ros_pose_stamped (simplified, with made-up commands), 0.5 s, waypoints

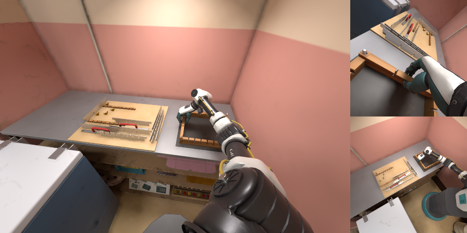R 462 -566 61, 1 5 -100, 82 57 3, 13, tips 15 32 124, 24 60 126, 7 60 125, -10 43 56, -22 42 51. Base. Head -45 38. Camera 66 -68 630, 53 -56 -64, -71 -70 2
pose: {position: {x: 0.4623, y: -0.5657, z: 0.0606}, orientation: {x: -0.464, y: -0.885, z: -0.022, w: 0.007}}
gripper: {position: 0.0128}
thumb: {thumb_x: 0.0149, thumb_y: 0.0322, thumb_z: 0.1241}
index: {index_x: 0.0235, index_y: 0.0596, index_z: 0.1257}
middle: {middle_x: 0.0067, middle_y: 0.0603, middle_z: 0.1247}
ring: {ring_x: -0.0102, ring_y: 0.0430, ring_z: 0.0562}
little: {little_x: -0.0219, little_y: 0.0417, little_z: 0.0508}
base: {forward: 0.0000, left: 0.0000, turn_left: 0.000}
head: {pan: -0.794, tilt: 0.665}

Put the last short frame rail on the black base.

pose: {position: {x: 0.4621, y: -0.5654, z: 0.0477}, orientation: {x: -0.461, y: -0.887, z: -0.020, w: 0.013}}
gripper: {position: 0.0000}
thumb: {thumb_x: 0.0175, thumb_y: 0.0513, thumb_z: 0.1178}
index: {index_x: 0.0213, index_y: 0.0488, index_z: 0.1214}
middle: {middle_x: 0.0060, middle_y: 0.0517, middle_z: 0.1208}
ring: {ring_x: -0.0106, ring_y: 0.0425, ring_z: 0.0560}
little: {little_x: -0.0212, little_y: 0.0408, little_z: 0.0515}
base: {forward: 0.0002, left: -0.0001, turn_left: 0.000}
